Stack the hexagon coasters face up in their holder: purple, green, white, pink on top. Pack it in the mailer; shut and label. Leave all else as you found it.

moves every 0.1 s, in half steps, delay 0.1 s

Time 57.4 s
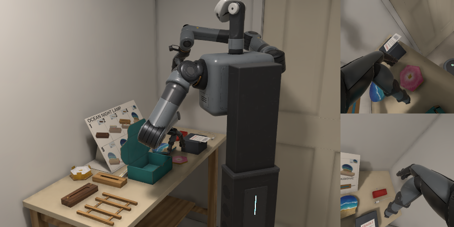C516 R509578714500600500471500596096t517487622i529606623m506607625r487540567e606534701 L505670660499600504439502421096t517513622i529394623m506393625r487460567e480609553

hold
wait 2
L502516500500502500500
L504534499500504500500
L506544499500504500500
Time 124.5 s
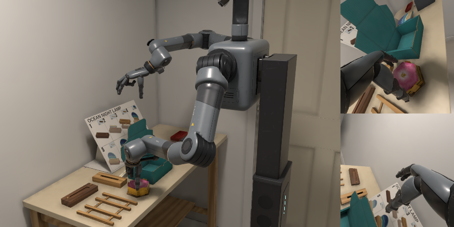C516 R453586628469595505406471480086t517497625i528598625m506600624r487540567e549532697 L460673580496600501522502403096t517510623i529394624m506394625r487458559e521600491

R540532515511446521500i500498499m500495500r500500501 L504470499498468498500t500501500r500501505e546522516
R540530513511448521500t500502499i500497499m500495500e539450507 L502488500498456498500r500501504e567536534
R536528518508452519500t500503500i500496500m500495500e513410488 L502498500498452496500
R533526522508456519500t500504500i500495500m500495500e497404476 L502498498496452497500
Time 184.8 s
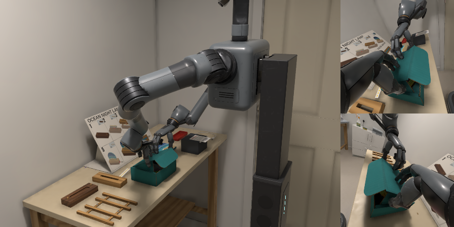C516 R488659632494595469415479452055t517512623i527584625m506583624r487540567e573571699 L473659602523595522508521403055t517489624i527417625m506417625r487460567e469557506

R507508495519502490500t500499500 L512508498481498508500
R507510493523502487500i500496499 L510510497475498513500
R507510493525500489500 L505512495474498515500
R505508495519500492500 L503510494479500513500
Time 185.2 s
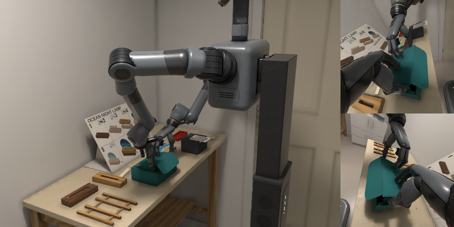C516 R489661631502599484413493452055t517511624i527581625m506583624r487540567e567566699 L475661602515598509508508401056t517490624i527417625m506417625r487460567e460537531

R504504498511500495500i500498500 L503506496487500508500
Ri500499500
R502500498
Ri500500501
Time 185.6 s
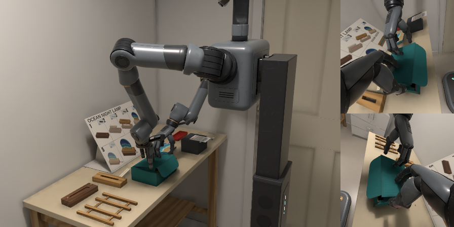C516 R490662631505599491412500452054t517511624i527581624m506583624r487540567e562563699 L475662601511599501509500400056t517490624i527417625m506417625r487460567e460530547

hold
Ri500501500
R498498500i500502500 L500498500
R495486505500502502500 L494486501502500500500
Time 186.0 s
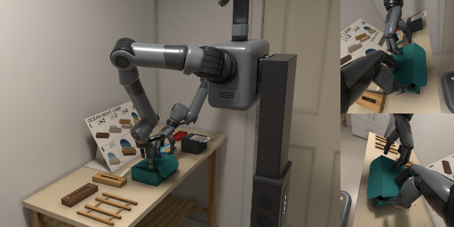C516 R490662631505599491412500452054t517511624i527581625m506583624r487540567e562563699 L475662601511599501509500400056t517490624i527417625m506417625r487460567e460530547

R489472509499504504500i500502500 L486470502506498501500
R482460514499504504500 L479458507506496501500e502472471
R478452515501506504500i500501499 L475454511502494502500e504466481
R482456518502514504500i500501500 L471468514502500504500e502480486
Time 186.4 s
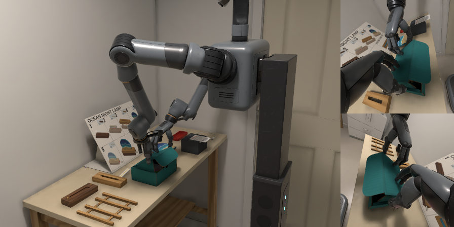C516 R487655633502600490411497454055t517511624i527583625m506583624r487540567e563560700 L471655602510599504511503401056t517490624i527417625m506417625r487460567e460526543

R492464519505520505500 L468484514505510505500
R503470524507526507500 L466498514507522505500
R507468525507530507500i500499500 L458502517509530505500
R505464526507532507500 L445498515509532507500
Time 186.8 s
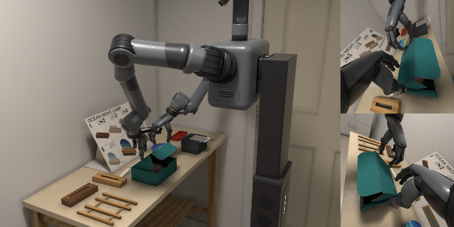C516 R486646639496600494405494470056t517511624i527584625m506583624r487540567e568558702 L464652606507599507499508400056t517490624i527417625m506417625r487460567e460526537

R499462522507532509500e521502503 L433488510509530509500e514594403
R496460519507532509500e515498504 L427488513507530509500
R494458513507532509500e508508499 L432494523509532507500
R496468501507534509500e495518495 L448516535511532505500
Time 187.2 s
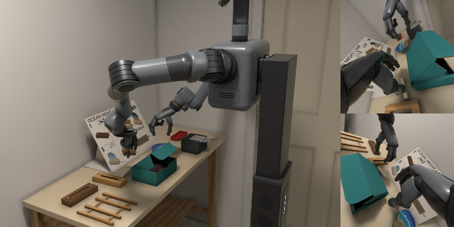C516 R485637643489599501401489493055t517511624i527583625m506583624r487540567e575559704 L450650609503599512475512404056t517490624i527417625m506417625r487460567e462545519

R500482484507534509500e480536486 L469540542509532505500
R507500461509532509500 L489560544509526505500
R517520439509532507500 L503570540507520505500
R523534427507528507500 L510560529504512503500
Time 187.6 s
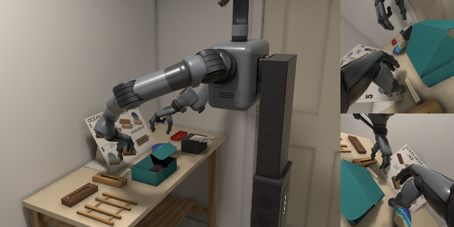C516 R486635638483598510403482518055t517511624i527583625m506583624r487540567e571566701 L444660618504598517454517413056t517490624i527417625m506417625r487460567e464563527

R527540424505520505500 L508540519
R524534436504510503500e472556453 L505520509500500502500
R517526458502504502500e480532468
R507514479 L500500502
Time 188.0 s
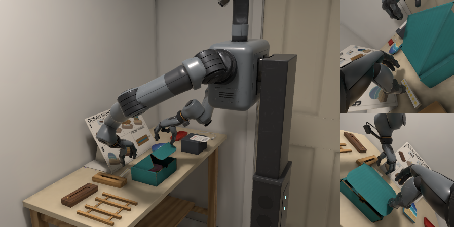C516 R491642624481597516407477530055t517511624i527583625m506583624r487540567e564583689 L446668622503598518450518415056t517490624i527417625m506417625r487460567e466572535

hold
hold
hold
hold
R500508498499500494500 L506516497500502500500
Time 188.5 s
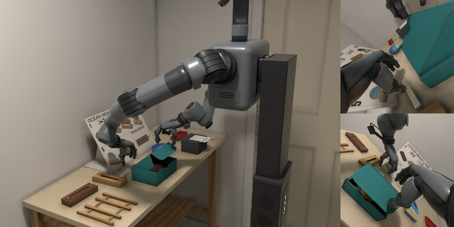C516 R491644623481597515407477530055t517511624i527583625m506583624r487540567e563585687 L446668622503598518451517415056t517490624i527417625m506417625r487460567e466572535

R498518498497502488500 L510534497
R496522499494502487500 L514538498500502500500
R496524499494502487500 L516534496
R496522501497502488500 L519522492
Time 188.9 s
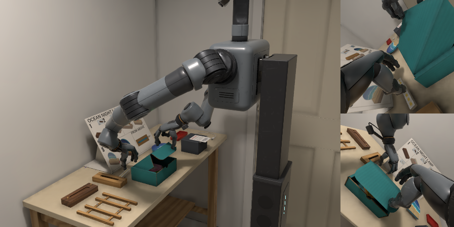C516 R491647622488598513406485531055t517511624i527583625m506583624r487540567e562586687 L448674622503598518449517416056t517490624i527417625m506417625r487460567e468576536

R496522501 L519508490e499496490
R496520501503500506500 L511502493
R494518503506500517500
R493516505506500519500t500501500
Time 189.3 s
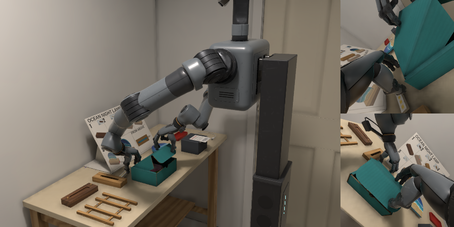C516 R490652622492599513406488532056t517510624i527583625m506583624r487540567e562587685 L451677620503598518449517416056t517490624i527417625m506417625r487460567e469576535

R491514507504500516500
R487516508e496500499 L500500500
R483516510501500504500t500502500e490498499
R481516510500500498500t500502500
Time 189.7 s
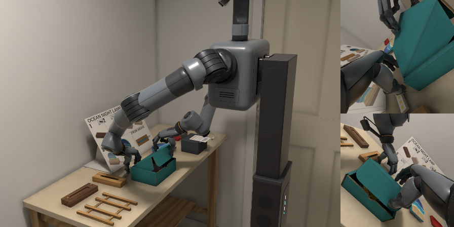C516 R488655624481597516408477532057t517509624i527583625m506583624r487540567e562588684 L451677620503598518449517416056t517490624i527417625m506417625r487460567e469576535

R481518510497500494500
R487520508493502493500t500503500
R497522504491506495500
R504522499494504497500t500504500 Li500499500
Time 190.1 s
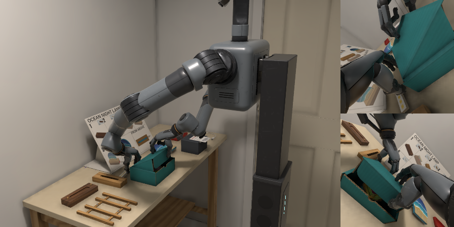C516 R485659625485598514407481533058t516508623i527583625m506583624r487540567e561588684 L451677620503598518449517415056t517490624i527418625m506417625r487460567e469576535

R510522497495502495500t501503500i500502500m500502500
R513518494497500488500m500502500
R513514492494500481500i500502500m500502500
R511510491491500473500e488490502
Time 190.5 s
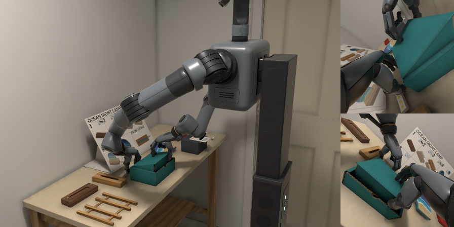C516 R486662625489599510408486536063t517507623i527587625m506586624r487540567e562590683 L451677620503598518449517415056t517490624i527418625m506417625r487460567e469576535

R509506491488500467500i500497500m500498500e482486502
R503500494488500465500t500505500i500497500m500499500r500500499e478484503
R500496498488498465500t499498500i500496500m500499500
R498496500488498467500i500496500
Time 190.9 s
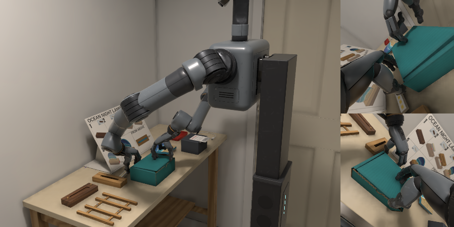C516 R488663623510599502407508536060t517511623i527589624m506587624r487540567e559587683 L451677620503598518449517416056t517490624i527417625m506417625r487460567e469576535

R496496502489500473500t500498500i499495500m500498500 Li500499499
R496498502492500481500i500495500r500500501
R496498502497500488500t500503500i499495500m500498500
R495500505499500492500i500498500
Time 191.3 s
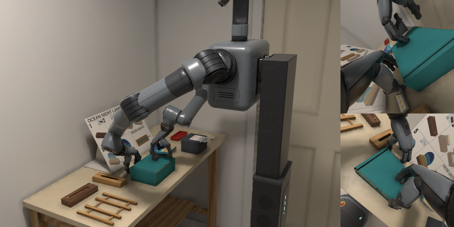C516 R488662623529596494411529534060t517509623i527585624m506585624r487540566e555584684 L451677620503598518449517416056t517490624i527417624m506417625r487460567e469576535

R489500507497500494500t500508500i500497501m500497500r500500498
R487500508498500496500t500511499i500496500m500494499r500500497 Li500500501
R489502507499500496500t500508499i500497500r500500497
R493502505t501509499i500495500m500494500r500500497
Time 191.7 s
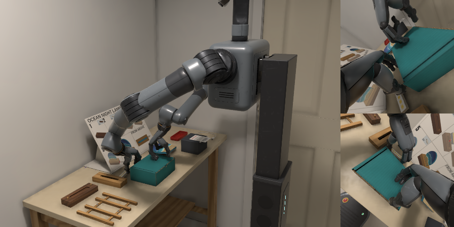C516 R486662624533594493412534533047t517516623i526579625m506581624r487540565e553584683 L451677620503598518449517416056t517490624i527416624m506417625r487460567e469576535

R495502505502500504500t500496501i500500501m500499501r500500502
R498504502506500513500i500502501r500500503
R502504500509500521500i500503500e513504504
R504506499509500527500i500504500
